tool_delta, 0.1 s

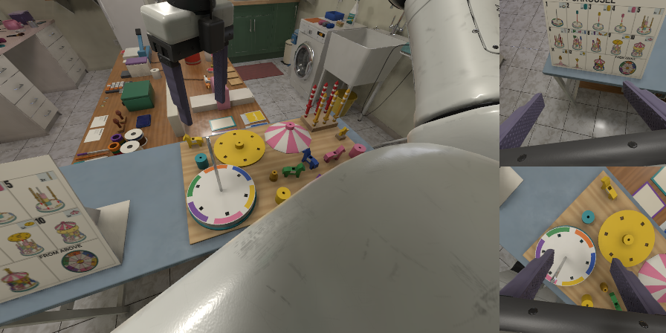R -99 204 328, -13 99 9, 58 0 82, 91. L -433 146 -200, -39 76 51, 80 0 60, 128. Base. Head -37 52. Camera 497, 0 78 62, 100 0 0

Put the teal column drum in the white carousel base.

R529504557507515473467 L500500500 B500500500 E501500
